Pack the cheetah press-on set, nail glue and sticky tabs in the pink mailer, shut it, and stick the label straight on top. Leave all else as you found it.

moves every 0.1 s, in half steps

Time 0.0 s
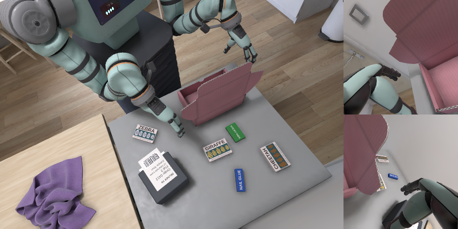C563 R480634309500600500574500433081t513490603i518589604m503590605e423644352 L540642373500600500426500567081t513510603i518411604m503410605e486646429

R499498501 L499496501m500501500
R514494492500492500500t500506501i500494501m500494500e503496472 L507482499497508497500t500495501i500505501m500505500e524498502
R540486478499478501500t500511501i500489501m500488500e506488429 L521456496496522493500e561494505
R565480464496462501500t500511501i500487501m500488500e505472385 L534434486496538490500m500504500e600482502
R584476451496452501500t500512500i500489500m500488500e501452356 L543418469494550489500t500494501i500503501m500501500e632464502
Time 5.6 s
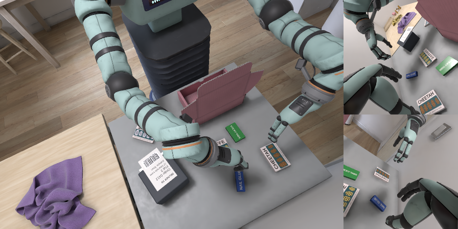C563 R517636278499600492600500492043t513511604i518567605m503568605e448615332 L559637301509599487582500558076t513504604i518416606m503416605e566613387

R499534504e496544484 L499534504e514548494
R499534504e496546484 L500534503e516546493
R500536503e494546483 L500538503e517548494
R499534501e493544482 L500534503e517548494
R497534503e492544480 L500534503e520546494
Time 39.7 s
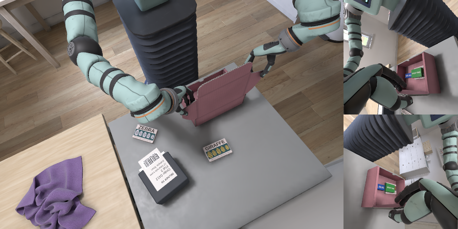C563 R494635321532594488534500594018t513523605i518552606m503555605e424599354 L550635349488594467594500466019t513478605i518447606m504445605e572592425

Rt500506500i500493500m500495500 Lt500495500i500506500m500505500
Rt499506500i500493500m500497500 Lt500495500i500506500m500505500
Rt500501499i500493499m500500499 Lt500499500i500507500m500505500
Rt500505498i500496498m500497499 Li500507499m500500499
Rt501509497i499496497m500496498 Lt501493498i500504498m500503498
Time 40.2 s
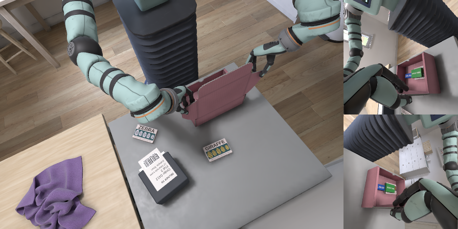C563 R494635321532594488533500594008t512528604i518542605m503554605e424599354 L550635349488594467594500466010t512476605i518457606m504449606e573591425

Rt501506498i500499499m500497499 Lt501487496i499505497m500504498
Rt501505499m500496499 Lt501486496i499503497
Rt501505499i500499500 Lt501489497i500503498m500506498
Rt501507499i500497499m500495499 Lt502490497i500504498m500507497
Rt501508497m500495498
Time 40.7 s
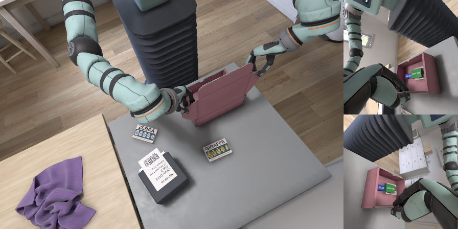C563 R494635321532594488533500594005t513529604i518542604m503553606e424599354 L550635349488594467594500466004t512471604i517459603m503449605e573592425

Rt502509497i500496498 Lt502490496
Rt502510497i499496498m501494498
R500496503500500500500t502510497i499496498
Rt502511497i499495498m500494498
R497496506501500501500 L497496506503500500500
R497496508t502512496m500494498 L494496508
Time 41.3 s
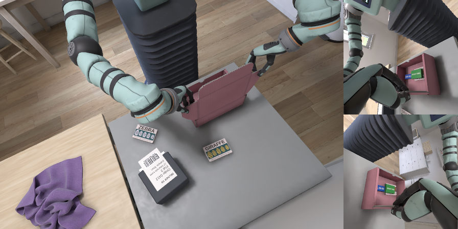C563 R494635322532594489533500594003t512530604i517541604m503552605e424599354 L550635349488594468594500466003t513470603i517460603m503450605e573591425

R499496513 L490496510
R500498517 L486496511500498500500
R500498520503502500500 L483496511
R504496521501508499500 L482498510501494501500
R508496523500528500500 L480498508501472501500
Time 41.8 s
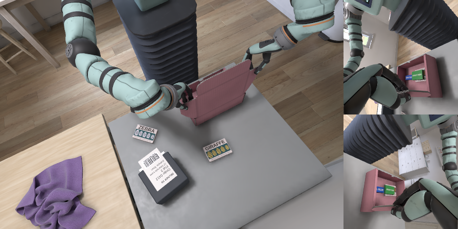C563 R494635325531594488536500593002t512530604i517540603m504549605e421601355 L547635351489594469595501468002t513472604i517461603m504453604e574592427

R510498521500550500500 L476496507500450500500t501488497m500502500
R513496521500558500500 L475496506500440500500
R514494520500560500500 L475496503499440501500t501487496i500501500m500501500e527498535
R515496518500560497500t503514495m500499499 L476496501497442500500e521492527
R515498516500558497500t502513496 L479496498499442499500
